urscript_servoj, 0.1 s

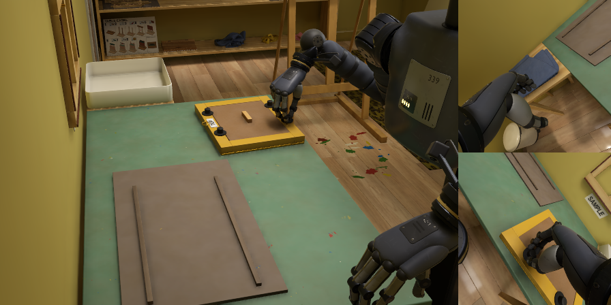R joints -40 22 69 141 81 -93 -31, 220 -415 55, 0 0 -100, 94 35 0, 12, tips 15 32 124, 25 62 126, 6 57 124, -10 43 56, -22 42 51. L joints 68 89 -57 118 82 -64 21, 470 390 173, 0 0 -100, -98 17 0, 72, tips 15 -3 125, 21 -90 125, 4 -91 125, -12 -91 122, -28 -93 108. Torso joints 574. Camera 865 808 688, -31 -82 -48, -93 35 0
servoj([-0.7057, 0.3895, 1.1984, 2.4557, 1.4136, -1.6269, -0.5367]) # right
rq_move(222) # right
set_thumb([0.015, 0.032, 0.124]) # right
set_index([0.025, 0.062, 0.126]) # right
set_middle([0.006, 0.057, 0.124]) # right
set_ring([-0.010, 0.043, 0.056]) # right
set_little([-0.022, 0.042, 0.051]) # right
servoj([1.1808, 1.5611, -1.0014, 2.0665, 1.4273, -1.1195, 0.3705]) # left
rq_move(63) # left
set_thumb([0.015, -0.003, 0.125]) # left
set_index([0.021, -0.090, 0.125]) # left
set_middle([0.004, -0.091, 0.125]) # left
set_ring([-0.012, -0.091, 0.122]) # left
set_little([-0.028, -0.093, 0.108]) # left
set_torso([0.574])

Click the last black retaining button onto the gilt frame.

servoj([-0.7071, 0.3782, 1.1844, 2.4503, 1.3999, -1.6174, -0.5522]) # right
rq_move(255) # right
set_thumb([0.017, 0.047, 0.120]) # right
set_index([0.023, 0.052, 0.123]) # right
set_middle([0.006, 0.054, 0.123]) # right
set_ring([-0.011, 0.043, 0.056]) # right
set_little([-0.021, 0.041, 0.051]) # right
set_thumb([0.015, -0.004, 0.125]) # left
set_middle([0.004, -0.090, 0.125]) # left
